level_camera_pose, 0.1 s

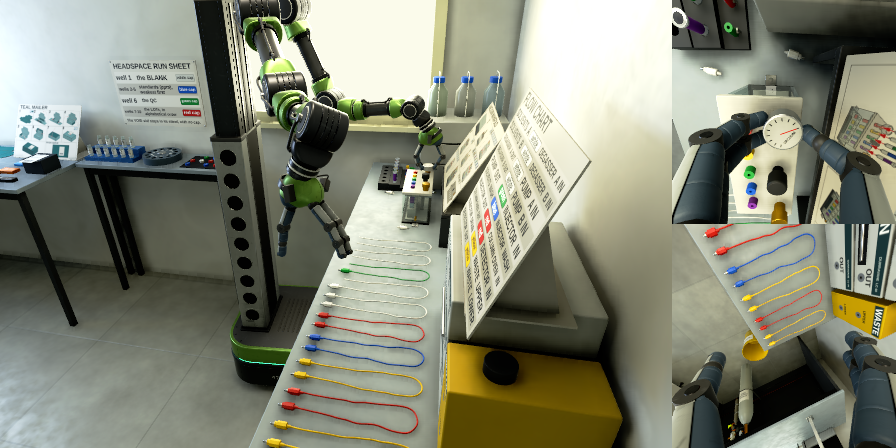R -62 435 718, 13 95 -29, 86 -26 -45, 126, tips 0 -75 146, 12 74 147, -12 74 147. L 339 601 1591, 0 100 0, 96 0 -28, 33, tips 0 26 145, 12 -25 146, -12 -24 146. Base. Camera 757, -2 47 88, 100 3 0
R485609430513595471586474455126t500500500i500500500m500500500 L585650648500600500596500472033t500500500i500500500m500500500 B500500500

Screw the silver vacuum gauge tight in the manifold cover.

R484609430513595471586474455126 L585650648500600500596500472020
